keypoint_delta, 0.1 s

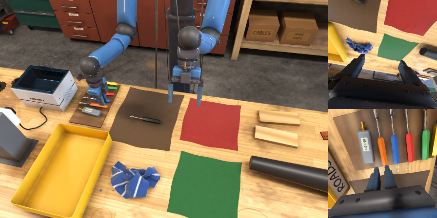R -331 846 734, 0 100 0, 23 0 97, 16. L 49 655 562, -8 88 -46, 99 0 -16, 94. Camera 1799, -3 78 62, 100 4 0

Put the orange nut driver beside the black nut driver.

R453500517498501499497501499 L499500500501500500501500500
